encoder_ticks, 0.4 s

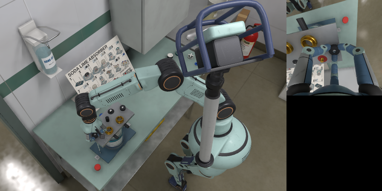R joints -54 35 68 -8 72 8, 354 476 223, 0 0 -100, 67 75 0, 22, tips 0 -19 145, 17 9 146, -16 10 146. Torso joints 247. Base. Camera -167 767 1283, 37 -47 -80, -78 -62 0
1438,2450,2818,1957,2865,2134,22,0,-19,145,17,9,146,-16,10,146,247,0,0,2048

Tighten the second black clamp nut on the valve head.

1441,2447,2821,1962,2862,2712,24,0,12,125,-22,-11,113,21,-12,113,247,0,0,2048
